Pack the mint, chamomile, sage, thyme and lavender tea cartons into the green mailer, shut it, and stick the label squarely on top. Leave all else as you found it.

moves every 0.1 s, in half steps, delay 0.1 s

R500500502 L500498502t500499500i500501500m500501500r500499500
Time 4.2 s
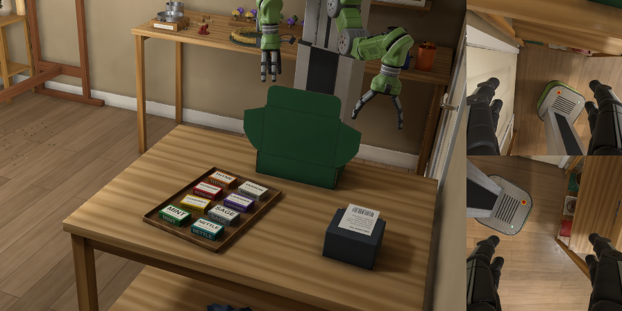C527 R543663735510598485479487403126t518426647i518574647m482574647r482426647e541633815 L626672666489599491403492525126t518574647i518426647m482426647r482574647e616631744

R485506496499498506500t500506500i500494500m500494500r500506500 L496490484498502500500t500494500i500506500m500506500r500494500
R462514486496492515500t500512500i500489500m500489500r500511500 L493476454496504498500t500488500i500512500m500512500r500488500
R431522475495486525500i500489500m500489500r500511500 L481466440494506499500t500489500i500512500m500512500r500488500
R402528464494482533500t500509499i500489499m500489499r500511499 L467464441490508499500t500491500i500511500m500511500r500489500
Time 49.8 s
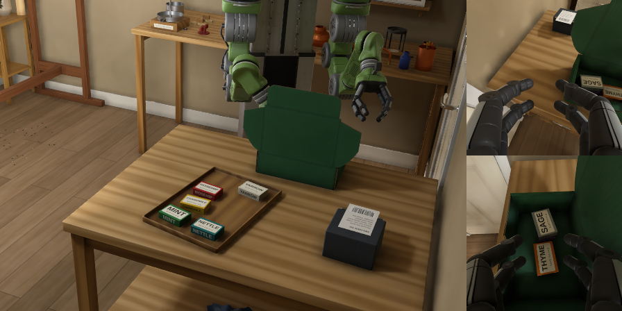C527 R552670623563573473461499408061t518461647i518538647m482539647r482462647e512666705 L613657637498565424400500502031t518523647i518476647m482476647r482524647e611672737

R429474555494518488500t500489500i500511500m500511500r500489500
R415486559494522486500
R405494551494526488500
R402498533496530492500
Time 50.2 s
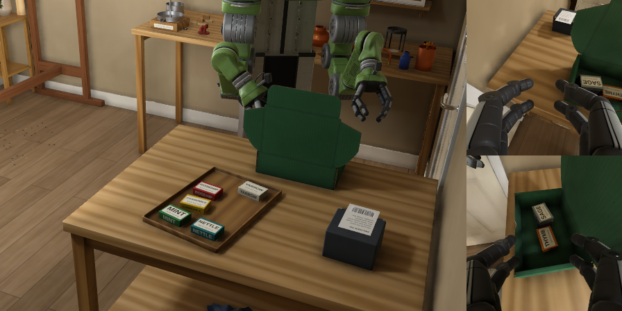C527 R537666633564567461449499414081t518451647i518548647m482549647r482452647e509669717 L613656637498564424400500502031t518523647i518476647m482476647r482524647e611672737

R398500517498532496500
R394502503500532498500
R396502489502534500500
R410502477502536502500
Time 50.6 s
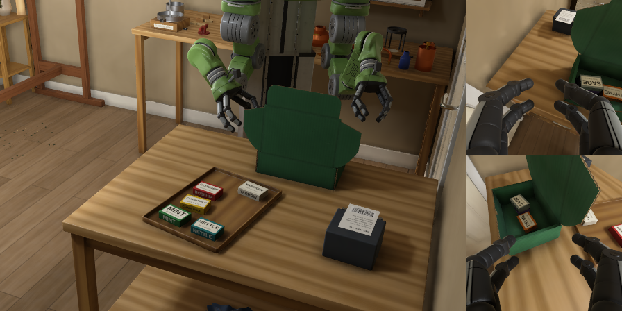C527 R512666634553564445428501431082t518451647i518549647m482549647r482451647e506670726 L612657636498565424400500502031t518523647i518476647m482476647r482524647e611672737

R544494512498486500500
hold
R552496521
hold
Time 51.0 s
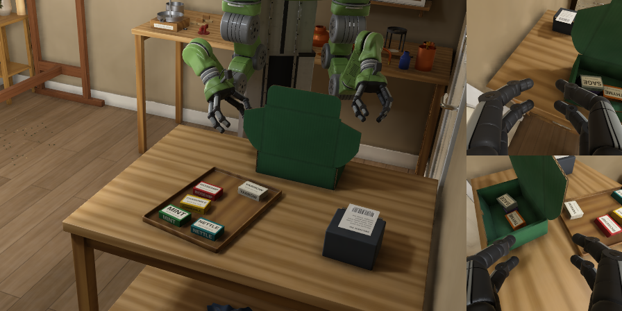C527 R512666633552564444427500432082t518451647i518549647m482549647r482451647e506670725 L613657636498565424400500502031t518523647i518476647m482476647r482524647e611672737

hold
R484494506498504500500
hold
hold
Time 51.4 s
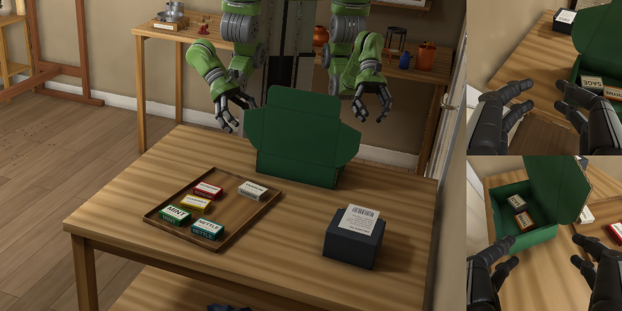C527 R515666635556564446431500428082t518451647i518549647m482549647r482451647e507670726 L612657636499565424400500502031t518523647i518476647m482476647r482524647e611672737

R508494506
hold
R508492506
R530490508498492502500
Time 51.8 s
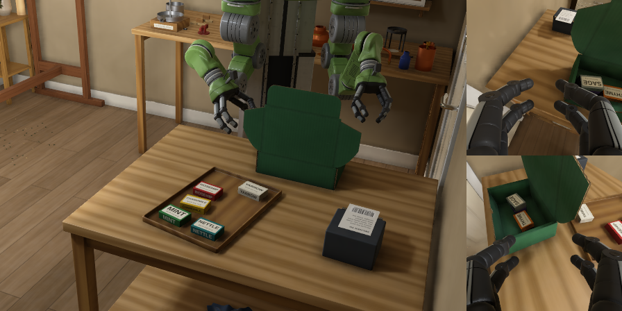C527 R515666634556564447431500428082t518451647i518549647m482549647r482451647e507670726 L613657636499565424400500502031t518523647i518476647m482476647r482524647e610672737

R552490509498486502500
R576488507498478502500
R598488505500472504500
R594488505
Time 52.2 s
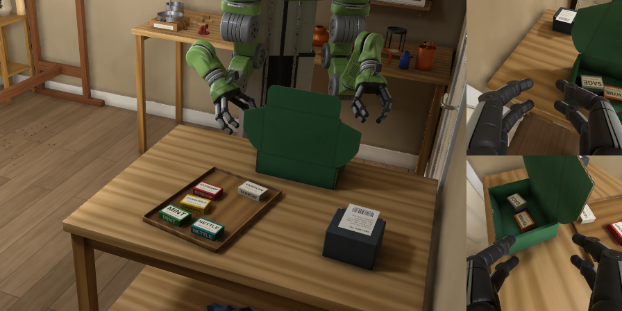C527 R516667634556564447431500428082t518451647i518549647m482549647r482451647e507670726 L613657636498565424400500502031t518523647i518476647m482476647r482524647e610672737

R594490505500472502500
R532494502
R468498484500512500500 L500500500
R438498465500528500500
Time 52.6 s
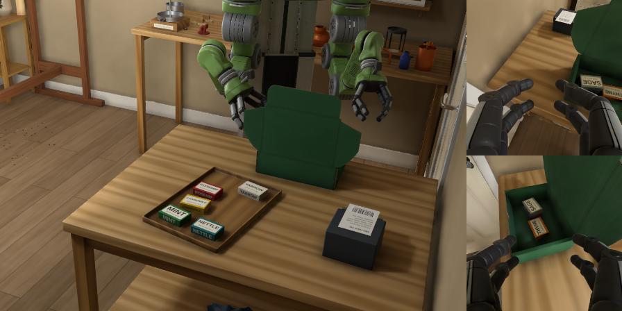C527 R527665634561565454440500420082t518451647i518549647m482549647r482451647e508669724 L613656637498564424400500502031t518523647i518476647m482476647r482524647e611672737

R420498457498538500500
R418496455498540500500
R420496453500540500500
R422498451500538500500
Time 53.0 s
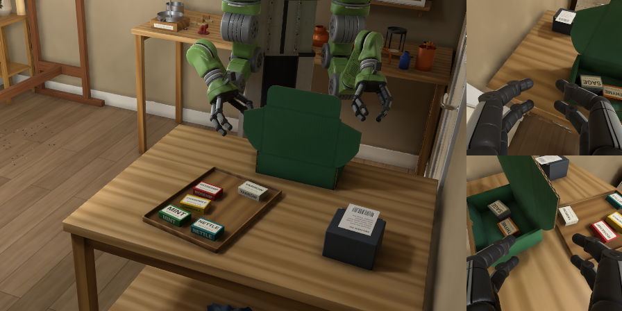C527 R510665624546565439421500439082t518451647i518549647m482549647r482451647e505669721 L613656637498564424400500502031t518523647i518476647m482476647r482524647e611672737

R429502445498538502500
R439502437498538502500
R455504428498536500500
R467506418500534500500
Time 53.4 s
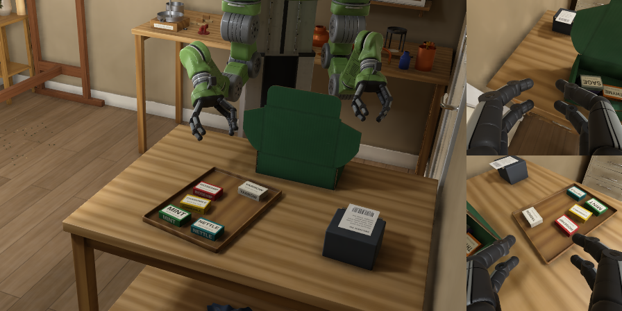C527 R494665609527565428406500465082t518451647i518549647m482549647r482451647e502669712 L613656637498564424400500502031t518523647i518476647m482476647r482524647e611672737

R477508410500534502500
R483508406498532502500
R485508404498532502500
R487506404498532502500
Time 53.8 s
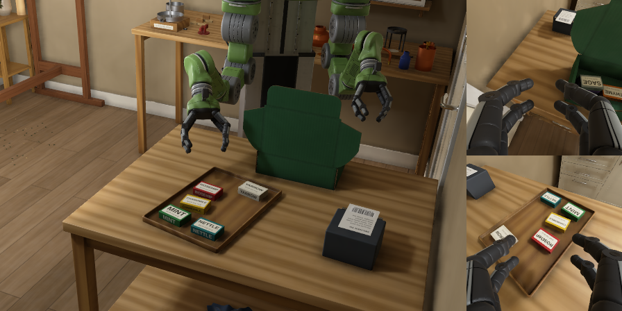C527 R489667588509565425401500488082t518451647i518549647m482549647r482451647e501666699 L613656637498564424400500502031t518523647i518476647m482476647r482524647e610672737

R487508406498532502500
R487508406496532502500
R487508404496532502500
R487506404498532500500
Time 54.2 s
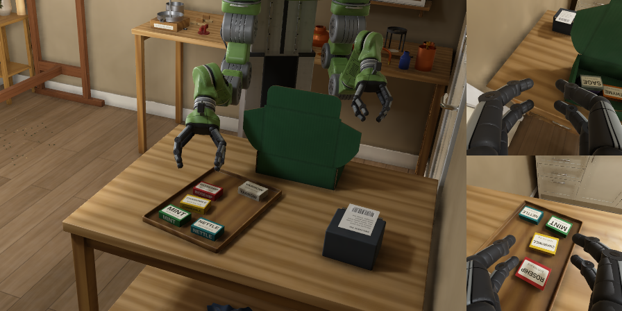C527 R485669570493565424400499508082t518451647i518549647m482549647r482451647e502661688 L613656637498564424400500502031t518523647i518476647m482476647r482524647e610672737

R487506402498532500500
R487508406498530502500
R493504438498520502500
R500498478
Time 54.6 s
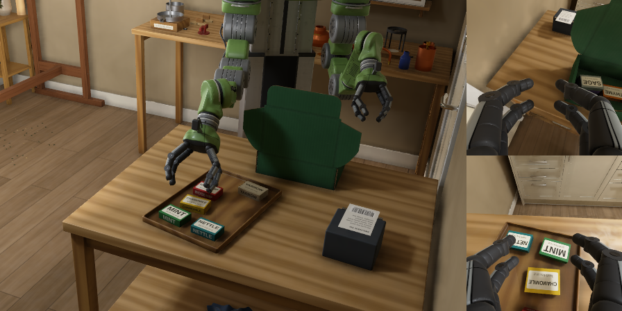C527 R481671548476565428405499531082t518451647i518549647m482549647r482451647e504648668 L613656636498565424400500502031t518523647i518476647m482476647r482524647e610672737

hold
hold
hold
hold
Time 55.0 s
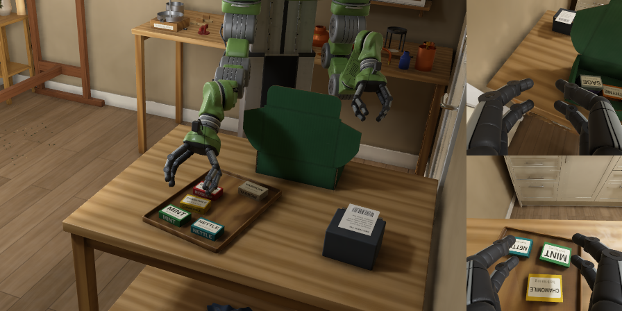C527 R481671548476565428405499532082t518451647i518549647m482549647r482451647e504648668 L613656637498564424400500502031t518523647i518476647m482476647r482524647e610672737

hold
R504500502
hold
hold
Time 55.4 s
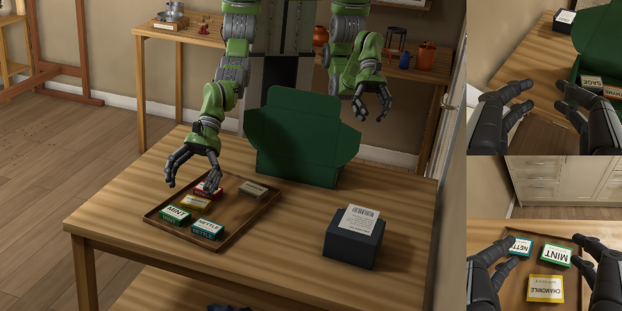C527 R481671548476565428405499531082t518451647i518549647m482549647r482451647e505648668 L613656637498565424400500502031t518523647i518476647m482476647r482524647e610672737

hold
hold
R470516488498508500500
R444536473498514500500
R452550480500512500500
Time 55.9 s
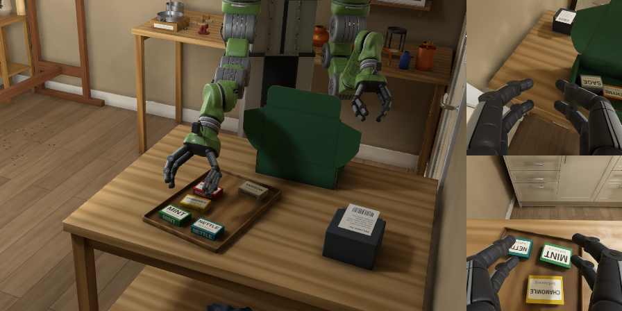C527 R479673547474564428406499534082t518451647i518549647m482549647r482451647e504647667 L613656637498564424400500502031t518523647i518476647m482476647r482524647e610672737

R476554492500506500500
R492544500
R498528502498502500500
R502522504
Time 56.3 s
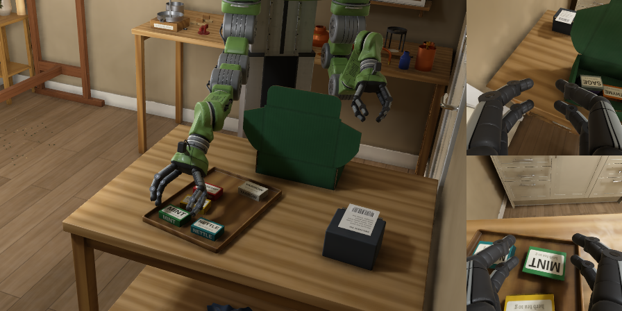C527 R472684543470565430408500539082t518451647i518549647m482549647r482451647e502648664 L613656636498565424400500502031t518523647i518476647m482476647r482524647e610672737

R502520504
R500512502
hold
hold
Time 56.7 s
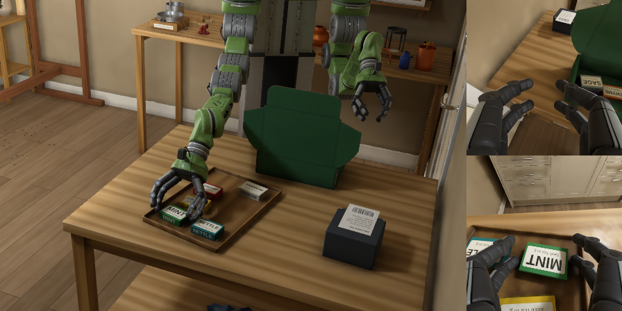C527 R472688543470564430408500539082t518451647i518549647m482549647r482451647e502650664 L613656637498565424400500502031t518523647i518476647m482476647r482524647e610672737

Rt500504500i500497500m500498500r500503500
Rt500506500i500495500m500492500r500505500
Ri500495500m500490500
Ri500495500m500496500r500505500
Ri500495500m500496500r500505500
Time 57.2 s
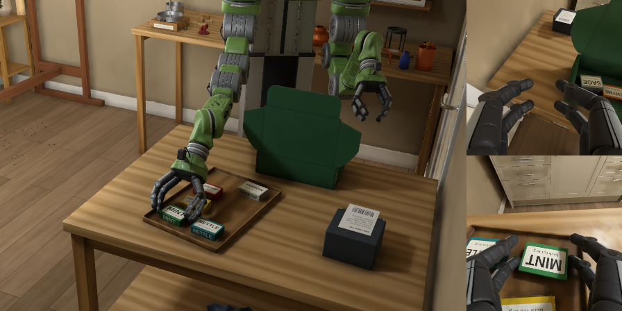C527 R472688543470564430408500539073t518456647i518545647m482542647r482455647e502650664 L613656637498565424400500502031t518523647i518476647m482476647r482524647e610672737

Rt500502500r500505500
Rt500501500i500498500m500498500r500502500
Rt500504500i500494500m500492500r500507500
Rt500508499i500489499m500487498r500512499
Rt500509499i500487499m500485498r500514499
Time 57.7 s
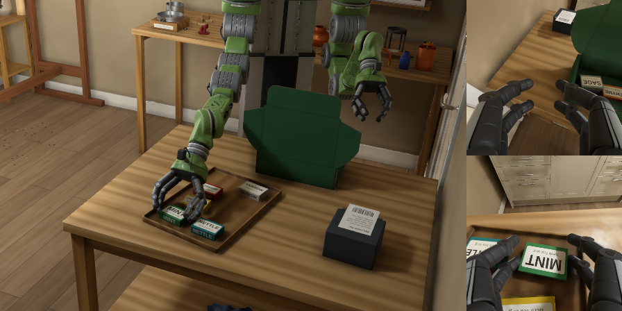C527 R472688543470564430408500539064t518459647i518539647m482541647r482457647e502650664 L613656637498565424400500502031t518523647i518476647m482476647r482524647e610672737

R502492502t500499500i500503500m500499500r500503500
R502462502t500496501m500499500
R502432506500498500500r500504500
R508426524500492500500
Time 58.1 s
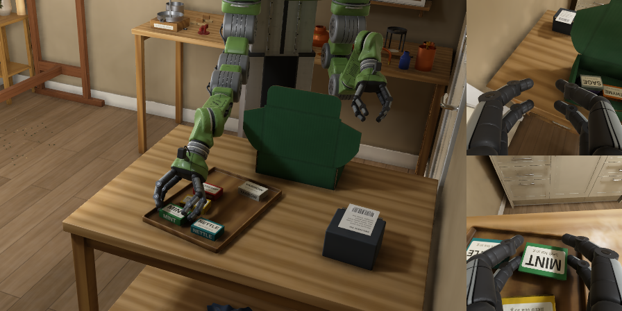C527 R472685543470564430408500539058t518462646i518536646m482542647r482458647e502648664 L613656636498565424400500502031t518523647i518476647m482476647r482524647e610672737

R514440548500486500500m500496500r500505500
R519456576500476500500
R525468596500468500500m500495499r500505499
R529474606500464500500r500506499
